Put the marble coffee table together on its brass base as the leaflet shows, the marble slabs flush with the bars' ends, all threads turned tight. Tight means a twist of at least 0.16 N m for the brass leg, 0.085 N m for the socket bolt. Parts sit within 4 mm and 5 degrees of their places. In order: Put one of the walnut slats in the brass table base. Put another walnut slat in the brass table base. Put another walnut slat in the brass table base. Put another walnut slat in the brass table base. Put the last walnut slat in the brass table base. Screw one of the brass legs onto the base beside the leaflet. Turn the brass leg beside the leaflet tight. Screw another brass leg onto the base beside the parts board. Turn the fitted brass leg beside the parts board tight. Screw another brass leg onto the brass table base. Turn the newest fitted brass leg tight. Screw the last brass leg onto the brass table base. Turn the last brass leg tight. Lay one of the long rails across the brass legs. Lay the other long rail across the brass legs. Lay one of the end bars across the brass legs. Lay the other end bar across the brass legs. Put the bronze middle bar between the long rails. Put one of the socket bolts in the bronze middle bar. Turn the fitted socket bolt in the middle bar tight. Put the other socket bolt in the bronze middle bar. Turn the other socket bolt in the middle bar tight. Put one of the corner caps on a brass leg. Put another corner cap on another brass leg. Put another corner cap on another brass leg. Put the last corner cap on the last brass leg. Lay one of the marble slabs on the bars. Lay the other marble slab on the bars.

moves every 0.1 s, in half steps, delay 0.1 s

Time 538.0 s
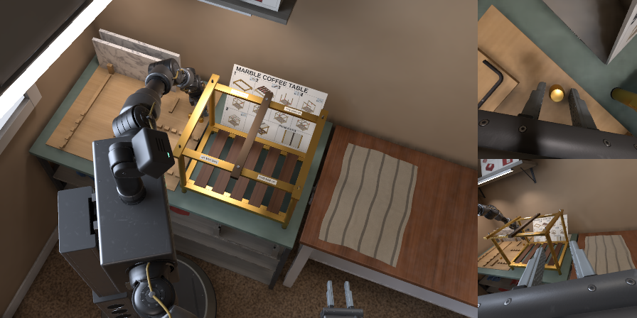C561 R590845339502514599600501497040e530805247 L486961568526597504516499401038e451845527

hold
L500500500
hold
hold
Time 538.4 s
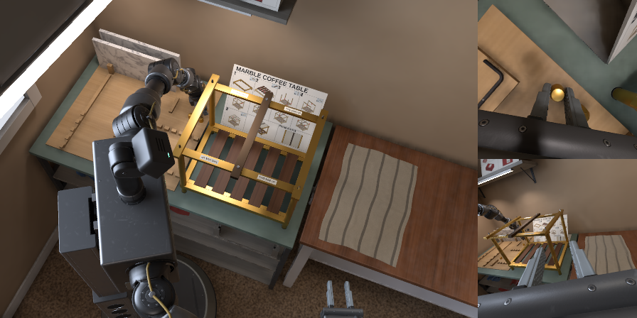C561 R590845339502514599600501497040e530805247 L486961568526597504516500401023e451844527

L500500500
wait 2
L500476500
L500448500
L503416505498500499500
L509400505496500501500
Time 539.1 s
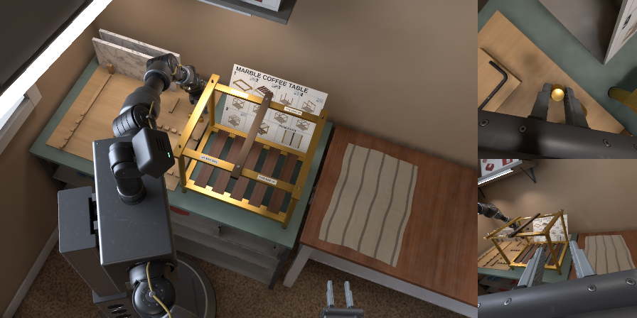C561 R591845339502514599600501497040e530805247 L487957569526597505516501401023e449839530

L522392515493502502500
L536398519489502503500
L547402523486502504500
L554404521486502504500
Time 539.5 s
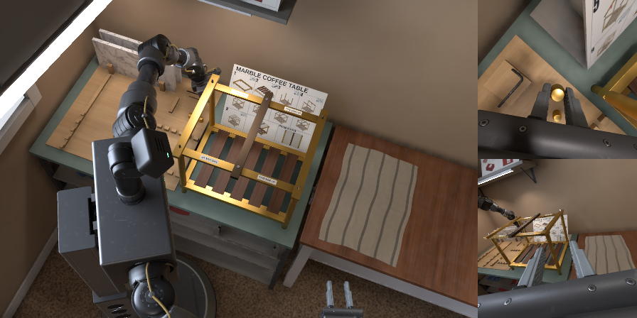C561 R590844339502514599600501497040e530805247 L490937571525597501516497401023e445823535

L560406516489504503500
L563408505491502503500
L573412495492502504500
L578418486494502505500
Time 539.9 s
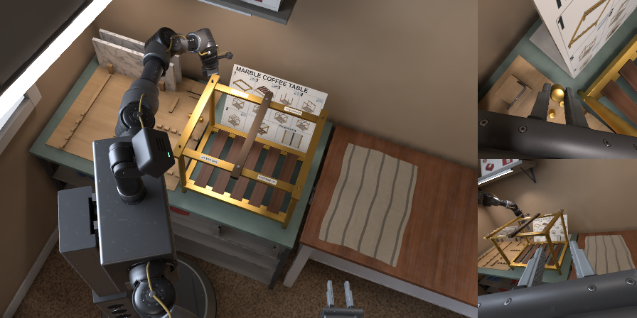C561 R590845339502514599600501497040e530805247 L502918574523597492514489402023e452817536

L586428479
L590436473497500503500
L593442470e577470480
L594448468499500502500
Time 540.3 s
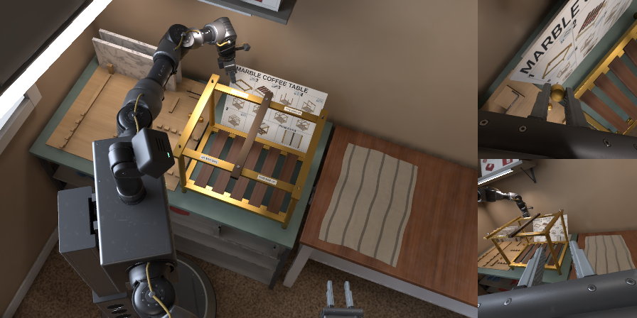C561 R590845339502514599600501497040e530805247 L521901570521597489514486402023e469810532

L594450466501500503500
L593454462
L594456460504498501500
L597458459
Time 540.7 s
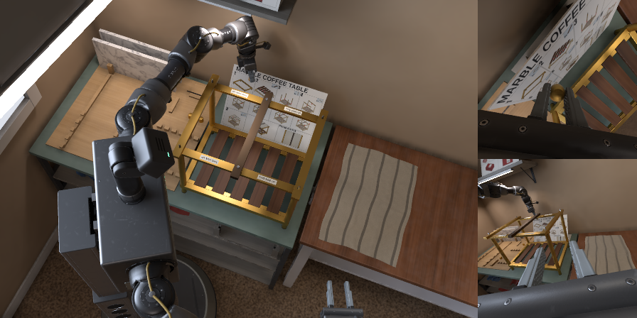C561 R590845339502514599600501497040e530805247 L537893563519598489514486402023e482806527

L593460458504500499500
L594460454504500499500
L589460450506498500500
L591458444506498500500
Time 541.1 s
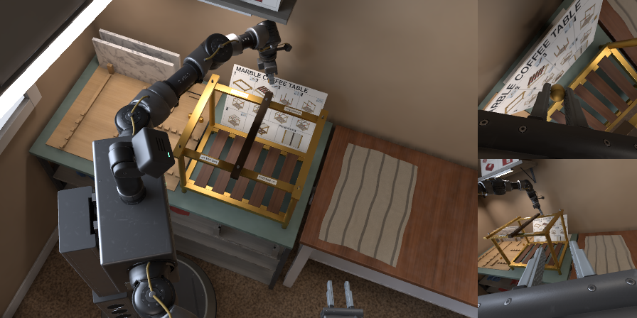C561 R591845339502514599600501497040e530805247 L556885555519598492515489402023e498803517

L585458443507500498500
L582458439507500498500
L576456436505498497500
L574454431505498497500
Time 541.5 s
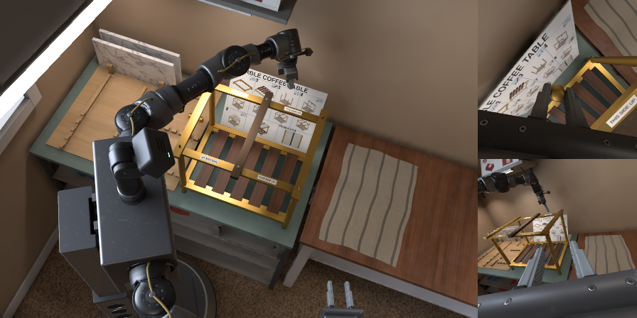C561 R591845339502514599600501497040e530805247 L574876543520598497515494401023e511801504

L570454423506500495500
L563458417506500495500e532476451
L556460413506500495500e525476453
L551464409e523474459
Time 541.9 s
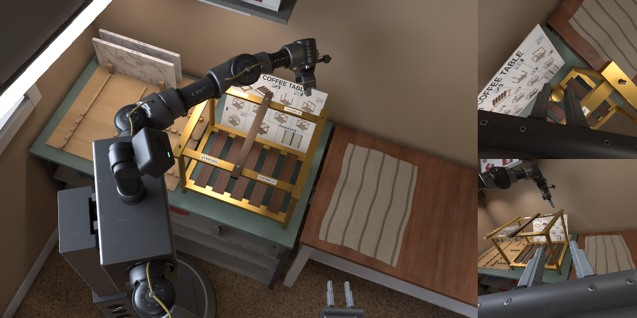C561 R591845339502514599600501497040e530805247 L590866526523597501516497401023e520795490

L546470405503500497500e509468471
L543478409503498497500e510474482
L533500428503500497500e509492486
L517522459501500498500
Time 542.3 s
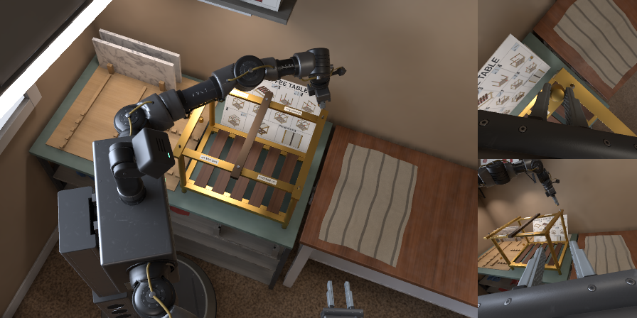C561 R591845339502514599600501497040e530805247 L598861509525597503517499401023e522791486

L507522483
hold
L499502502
hold
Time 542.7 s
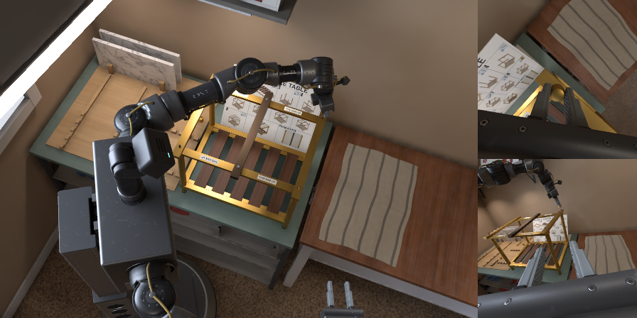C561 R591845339502514599600501497040e530805247 L601864503526597504517499401023e523792484

hold
hold
hold
hold
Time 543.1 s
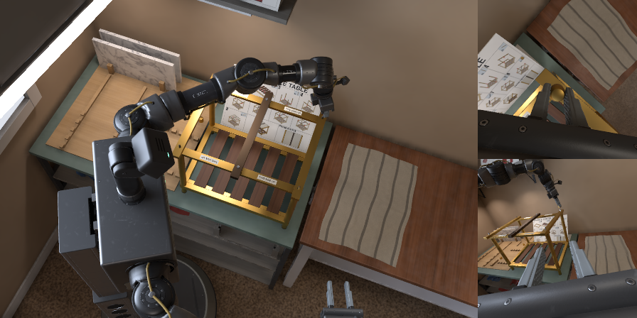C561 R591845339502514599600501497040e530805247 L601864503526597504516499401023e523792485

L498498499
L498498499
hold
hold
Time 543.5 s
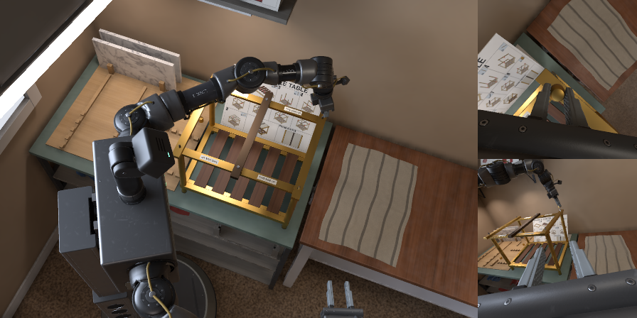C561 R590845339502514599600501497040e530805247 L600864503526597504517499401023e523792485

hold
L500508500503500499500
L498514499
L498518499
L500516500
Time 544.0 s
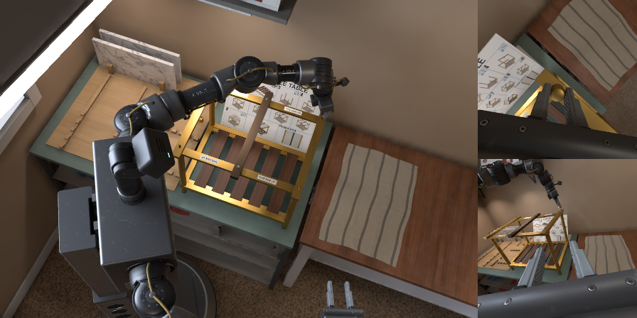C561 R591845339502514599600501497040e530805247 L600866503526596505517501401023e522793486

L500518500
L500518500
L500518500
L500516500
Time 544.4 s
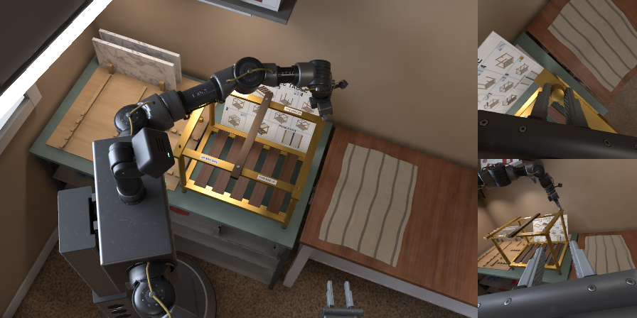C561 R590845339502514599600501497040e530805247 L600870503526596505517501401023e522795487

hold
hold
hold
L500502500502500501513
hold
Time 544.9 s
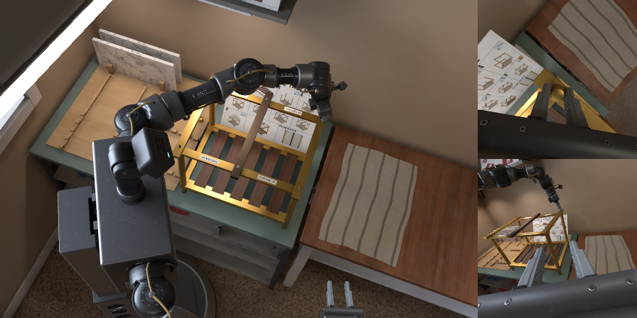C561 R590845339502514599600501497040e530805247 L600871503526596505517500401023e522796487

L500502500500500500500
hold
L498486499
L494462498
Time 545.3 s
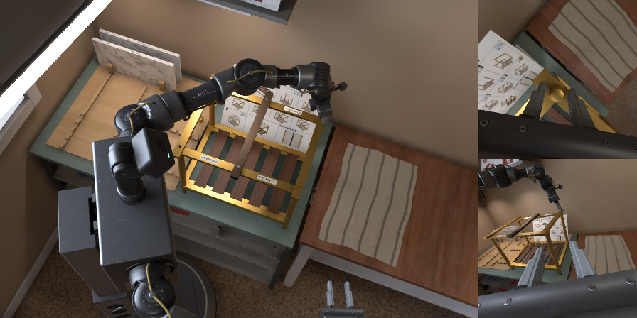C561 R591845339502514599600501497040e530805247 L600872503526596505517501401036e522796487

L489446515500500500503
L479452546497500501500
L471474579
L466500596496498501500
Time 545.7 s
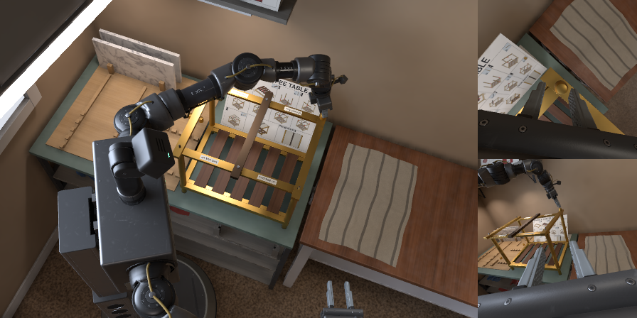C561 R590845339502513599600501497040e530805247 L598863509526597504517500401039e520791489

L462518603495498503500
L456528602495498503500
L450532593496500501500
L441536589496500501500
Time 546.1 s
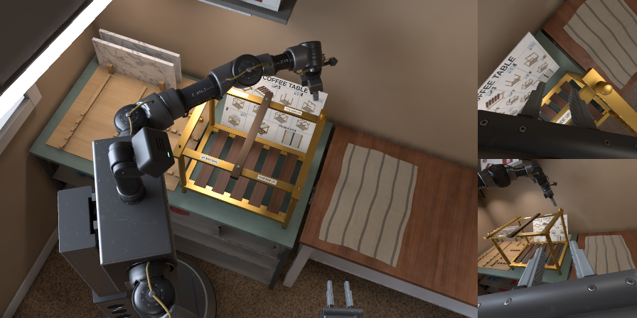C561 R590845339502514599600501497040e530805247 L591866526525597502517497402039e520795491

L433538582495500503500
L428540578495500503500
L424542571493500502500e457522552
L417542564493502502500e451518558
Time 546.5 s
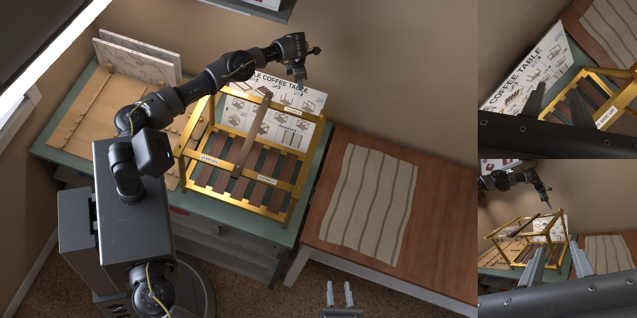C561 R590844339502514599600501497040e530805247 L578873544523597498517494402039e513800502

L413538559493502502500e441510561
L406536553493502502500e434506565
L402536547e423508566
L401534543496500501500e418508562
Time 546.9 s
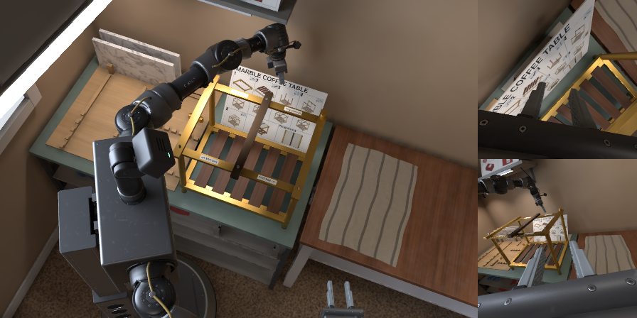C561 R591845339502514599600501497040e530805247 L561881556522597493516489402039e501803514

L400536540496502501500e412506561
L399536536494502500500
L398538531
L399540529496500501500
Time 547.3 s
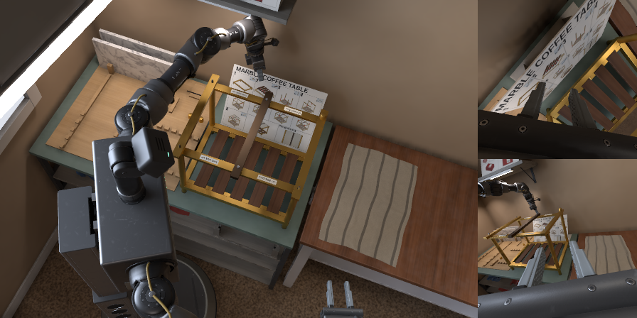C561 R590845339502514599600501497040e530805247 L541889564521597490515486402039e484804526

L397544527
L400548526498502499500
L403554522501502498500
L408558520
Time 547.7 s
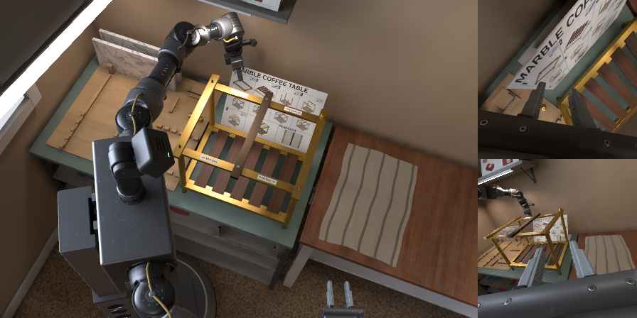C561 R590845339502514599600501497040e530805247 L517899571521597488515484402039e462809534

L412564515503500499500
L416574507505500497500
L424580495508500496500
L430582483508498496500
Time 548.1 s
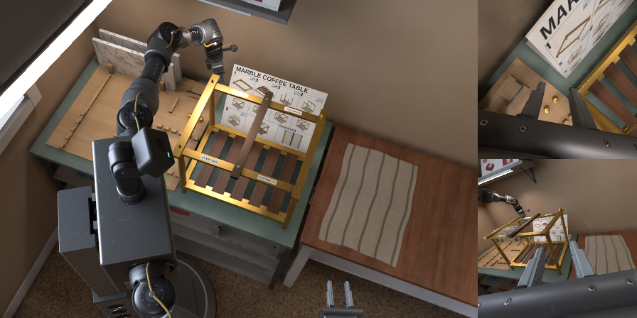C561 R590845339502514599600501497040e530805247 L500913573523597490514487402039e449814536

L437584466509498497500
L447582454511498497500
L455582442513498498500
L459580437513496498500
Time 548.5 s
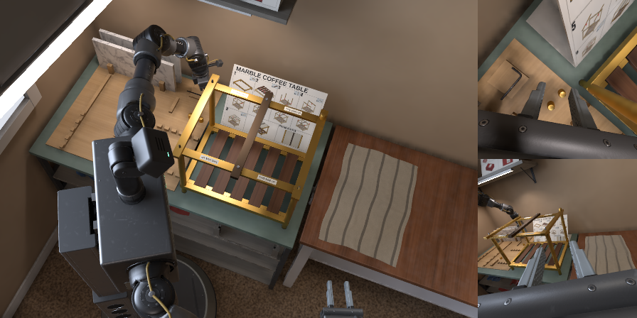C561 R590844339502514599600501497040e530805247 L489928568524597496515492401039e441816537

L466576441511498497500
L478566462507498498500
L489548482504500499500
L495524494
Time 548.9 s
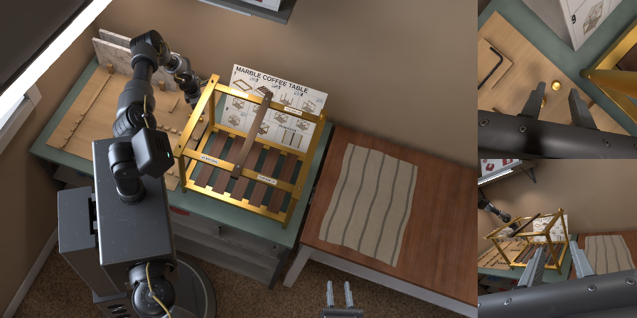C561 R590844339502514599600501497040e530805247 L482945556525597504517500401039e439823535

hold
L500498500
hold
L500502500
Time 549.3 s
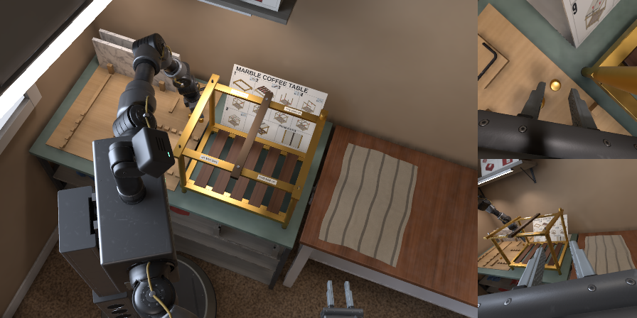C561 R590845339502514599600501497040e530805247 L482947556525597505516501401039e440823535

L500518500
L502536501
L500554500498500499500e535544488
L500560500
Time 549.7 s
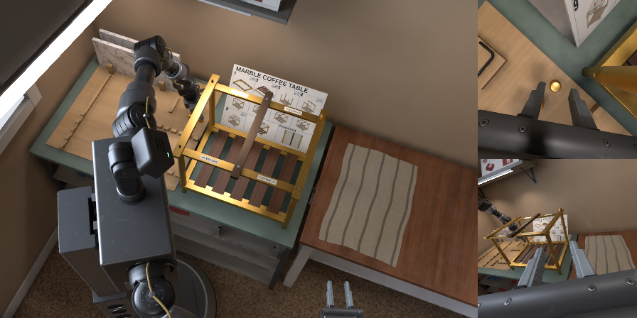C561 R590845339502514599600501497040e530805247 L482951556526597505516500401039e443829534

L500552500
L500536500
L500518500
L500506500
